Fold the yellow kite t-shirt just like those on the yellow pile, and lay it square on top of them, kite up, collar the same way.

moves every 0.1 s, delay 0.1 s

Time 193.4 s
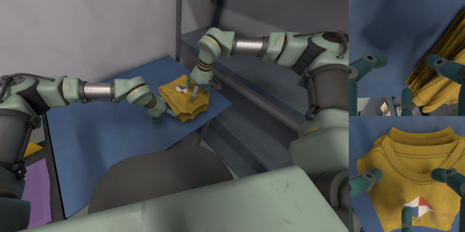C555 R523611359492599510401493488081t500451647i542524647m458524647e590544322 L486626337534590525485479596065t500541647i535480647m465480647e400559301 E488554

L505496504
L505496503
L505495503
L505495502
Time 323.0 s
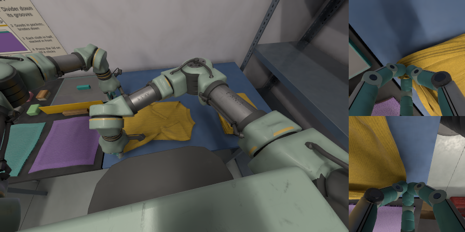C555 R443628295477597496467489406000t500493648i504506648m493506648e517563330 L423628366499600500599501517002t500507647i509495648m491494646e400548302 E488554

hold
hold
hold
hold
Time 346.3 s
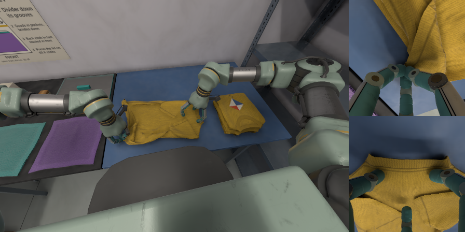C555 R523634347481598496467490406074t500455647i539522647m461522646e598559325 L440635313500600500598500517000t500503646i507496648m494495648e380550286 E488554

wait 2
Ri500501500
L500498499
L499497498500499500500
L499496498
Ri500499500 L498493498500498500500
Rt500499500 L499491498500498500500
L499490498500497500500
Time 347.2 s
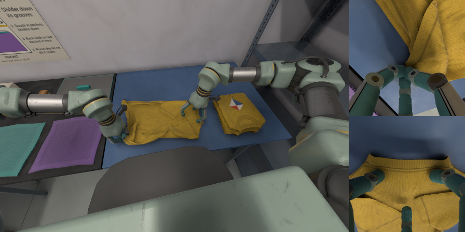C555 R523634347481598496467490406074t500455647i539523647m461522646e598559325 L440634313500600500598500518000t500502646i506495648m495494648e379550286 E488554

L499490498
L498491498500497500500m532522469
L499493498
hold
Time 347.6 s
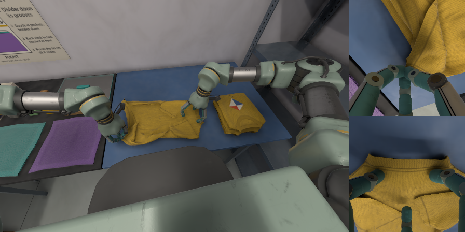C555 R523634347481598496467490406074t500455647i539522647m461522646e598559325 L439631313500600500598500521000t500502646i506495648m495494648e379548285 E488554

hold
L500498499t500492495i485510490m514511491
hold
Lt500494496i487509492m512510492
Lt500494496i489507493m510508493
Lt500496497i492505495m507506495
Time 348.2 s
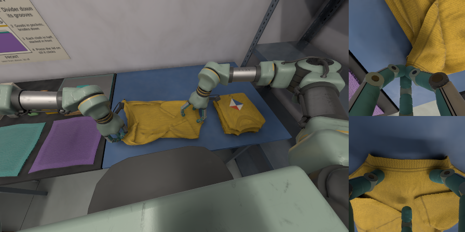C555 R523634347481598496467490406074t500455647i539522647m461522646e598559325 L439630312500600500597500522000t500505647i507496648m494495648e379548285 E488554

Lt500499498i495502497m504503497
Lt500498498i494503496m505504496
Lt500497498i493503496m506504496
L501501499
L502503499500501500500
L503504500
L503504500500502500500m506503497
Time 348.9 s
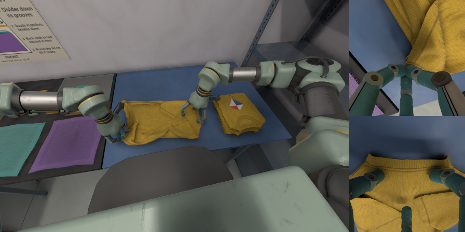C555 R523634347481598496467490406074t500455647i539522647m461522646e598559325 L439631312500600500598500522000t500506646i507496648m494495648e379548285 E488554

L503505500
Rt500500499 L503505499500502500500i494502497
L503505499
L503504500500502500500t500490496i488506493m511507493
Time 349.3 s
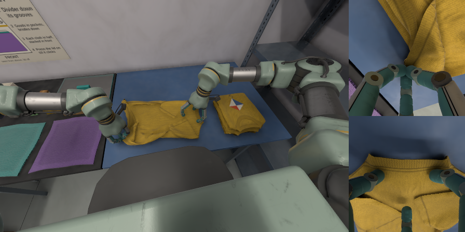C555 R523634347481598496467490406074t500455646i539522647m461522646e598559325 L440632313500600500598500520000t500506646i507496648m494495648e380549286 E488554

L503504500t500481489i476513482m523514482
Rt500500501 L503505500500502500500t500473482i467519470m532520470
L503505500t500473482i467520470m532520470
L502505500
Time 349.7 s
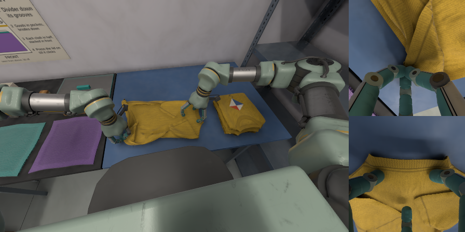C555 R523634347481598496467490406074t500455646i539522647m461522646e598559325 L441634313500600500598500519000t500503646i506495647m495494647e380550287 E488554

L500499499500500500500m532521470
Lt500474482i467521470m532522470
hold
hold
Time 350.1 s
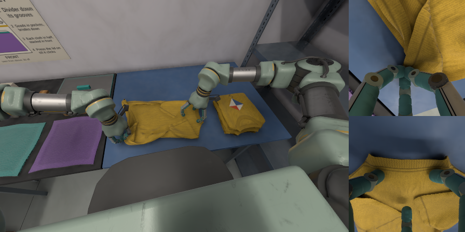C555 R523634347481598496467490406074t500455647i539522647m461522646e598559326 L441634313500600500598500518000t500502646i506494647m495494647e381551288 E488554

hold
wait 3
L499500498500499500500
L498500496500498500500
L497501495500497500500
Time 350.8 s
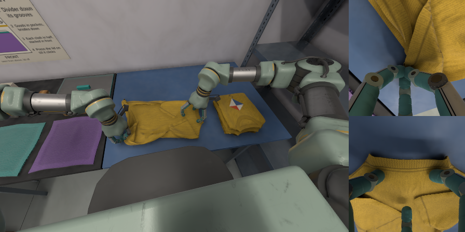C555 R523634347481598496467490406074t500455647i539522647m461522646e598559325 L441634313500600500598500518000t500502646i506494648m496493647e381551287 E488554

L496501494500496500500
L496501494500495500500
Ri500501500 L495501494500494500500i467521469
L495501493500493500500
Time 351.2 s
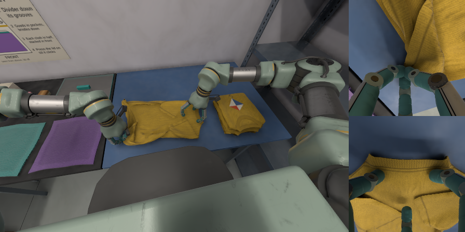C555 R523634347481598496467490406074t500455647i539522647m461522646e598559325 L440635312500600500598500522000t500502646i506495648m496494647e379551286 E488554

Rt500499500 L495501493500493500500
L495501492500493500500
Ri501500500 L495501492500493500500
L495501491500492500500
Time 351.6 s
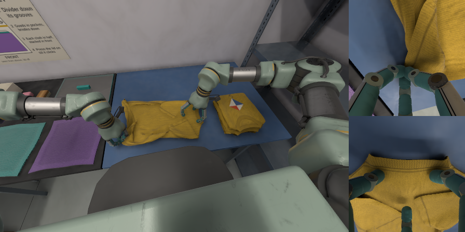C555 R523634347481598496467490406074t500455647i539523647m461522646e598559325 L439635310500600500596500528000t500502646i506495648m496494647e378552284 E488554

L495501491500492500500
L495501491500492500500
L495501490500492500500
Ri500499500 L495501490500491500500
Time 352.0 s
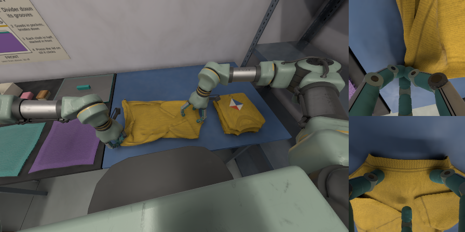C555 R523634347481598496467490406074t500455647i539523647m461522646e598559325 L437635308500600500593500537000t500502646i506495648m496494647e376552282 E488554

L496501490500491500500
L496501490500491500500
L496501489500491500500
L497501489500491500500
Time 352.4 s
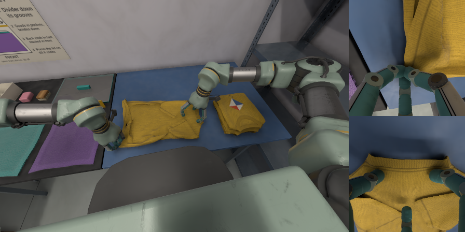C555 R523634347481598496467490406074t500455647i539522647m461522646e598559325 L436635305500600500589500545000t500502646i506495648m496494647e374553280 E488554

L497501489500492500500
L498501489500492500500
L498501490499492500500
L498501490499492500500
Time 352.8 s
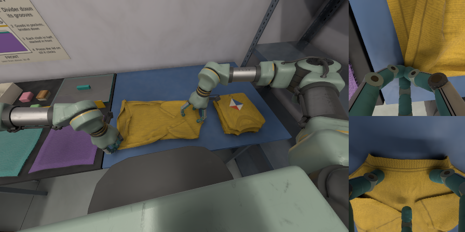C555 R523634347481598496467490406074t500455647i539522647m461522646e598559325 L435635302500600501585499553000t500502646i506495648m496494647e373554278 E488554

L498501490500492501500
L498501490500492501500
Rt500500501 L499501490500493500500
Rt500501500 L499501490500493500500
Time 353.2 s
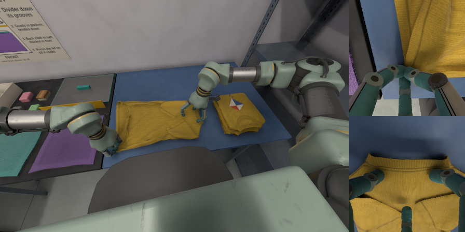C555 R523634347481598496467490406074t500455647i539522647m461522646e598559325 L435635300500600501580500561000t500502646i506495648m496494647e372555277 E488554

Rt500501500 L499501491500493500500
Rt500500499 L499501491500494500500
Rt500499500 L499501492500494500500
L500501492500495500500
